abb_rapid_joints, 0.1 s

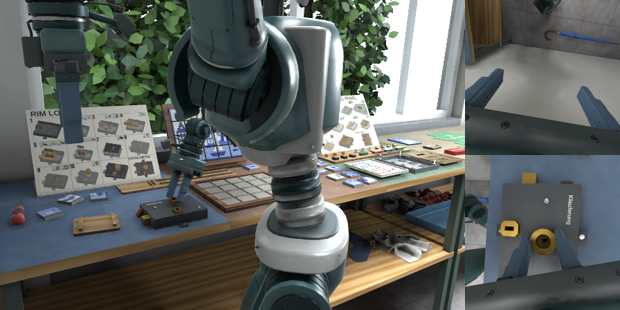R joints 58 78 -94 127 -115 41 -8, 330 -238 58, 21 38 -90, 88 -48 0, 36. L joints 18 128 4 137 133 -79 78, 252 299 359, -1 -1 -100, -64 76 0, 110. Torso joints 445. Base. Camera -84 737 452, 24 -94 -25, -97 -25 2
T_ROB_R: MoveAbsJ [57.5,78.5,-94.4,127.2,-115.2,40.7,-8.2], vmax, fine, tool0;
T_ROB_R: g_MoveTo 35.7;
T_ROB_L: MoveAbsJ [17.7,128.3,3.9,137.0,133.1,-79.3,77.8], vmax, fine, tool0;
T_ROB_L: g_MoveTo 110.0;
Set_torso [445.5];
Set_base [0.0,0.0,0.0];

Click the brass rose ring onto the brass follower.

T_ROB_R: MoveAbsJ [56.7,77.8,-94.6,126.5,-116.4,40.0,-7.2], vmax, fine, tool0;
T_ROB_R: g_MoveTo 0.0;
